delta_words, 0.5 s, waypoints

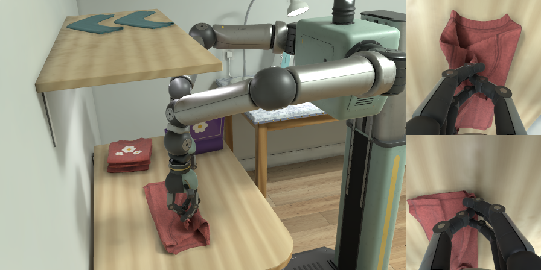R -105 711 1245, -1 100 1, 96 1 27, 0, tips 0 -6 144, 23 -9 141, 0 9 148, -23 -5 142. L -92 697 989, 0 100 -1, -96 0 -27, 0, tips 0 1 142, 23 10 141, 0 -14 148, -23 10 141. Base. Camera 750, -2 41 91, 100 5 0

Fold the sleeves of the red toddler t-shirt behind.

R right 10 up 10 away 3 open 1t500518490i500499500m500482493r500499500 L right 33 up 27 away 9 tipaway 0t500487491i500501500m500518492r500501499 B500500500
